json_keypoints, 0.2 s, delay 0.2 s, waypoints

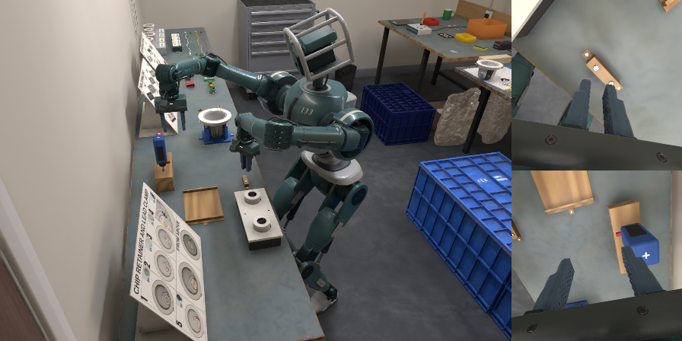R 529 -208 277, -1 1 -100, 93 -36 -1, 57. L 297 -80 88, -1 1 -100, 25 -97 -1, 16. Base. Camera 950 1037 971, -44 -70 -57, -85 53 0
{"right": {"points": [529.6, -208.9, 397.2, 492.5, -194.5, 277.6, 564.9, -222.0, 276.8]}, "left": {"points": [297.3, -81.0, 208.0, 301.2, -97.1, 87.8, 292.1, -61.9, 88.3]}, "base": [0.0, 0.0, 0.000]}

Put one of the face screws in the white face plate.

{"right": {"points": [567.7, -247.3, 395.2, 530.3, -234.1, 275.5, 603.1, -260.6, 274.9]}, "left": {"points": [289.7, -105.9, 191.0, 292.7, -123.2, 71.0, 286.1, -87.5, 71.1]}, "base": [0.1, -0.3, 0.000]}
